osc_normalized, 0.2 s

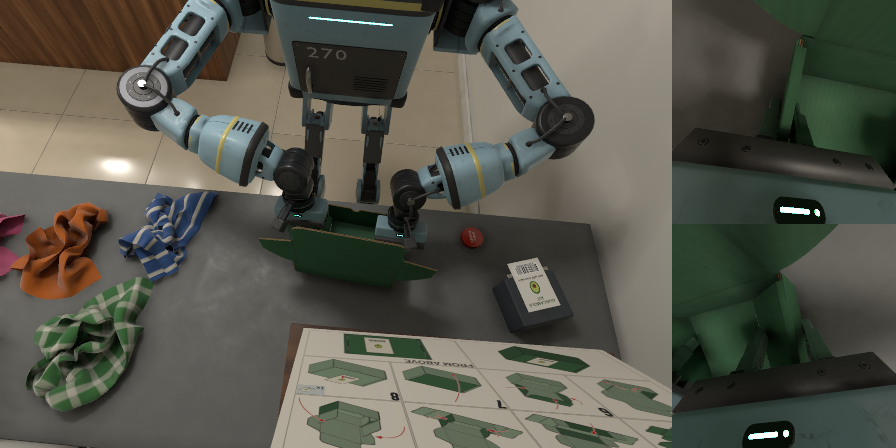R 496 -53 55, 32 13 -94, -7 -98 -16, 49. L 517 162 25, 44 4 -90, -9 -99 -9, 15. Base. Camera 858 28 896, -44 -2 -90, -10 99 3

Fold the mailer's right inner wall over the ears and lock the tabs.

[-0.011, -0.046, -0.032, -0.097, -0.023, -0.012, 0.13, 0.000, 0.000, 0.000, 0.000, 0.000, 0.000, 0.76, 0.000, 0.000, 0.000]
